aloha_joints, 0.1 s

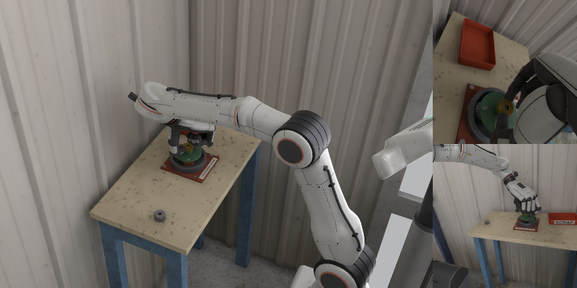R joints 10 20 85 -67 100 78, 594 -226 800, 1 0 -100, -35 -94 -1, 11, tips 25 44 153, 25 90 155, 9 62 101, -14 57 90, -30 56 81. Torso joints 228. Camera 17 874 1880, 31 -70 -65, -91 -42 2
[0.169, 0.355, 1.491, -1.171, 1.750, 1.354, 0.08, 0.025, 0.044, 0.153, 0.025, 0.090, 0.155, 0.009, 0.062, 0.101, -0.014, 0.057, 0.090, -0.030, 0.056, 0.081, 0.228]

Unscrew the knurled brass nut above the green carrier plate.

[0.175, 0.292, 1.575, -1.134, 1.598, 1.297, 0.00, 0.028, 0.065, 0.144, 0.029, 0.070, 0.146, 0.009, 0.062, 0.097, -0.014, 0.057, 0.086, -0.029, 0.057, 0.078, 0.229]
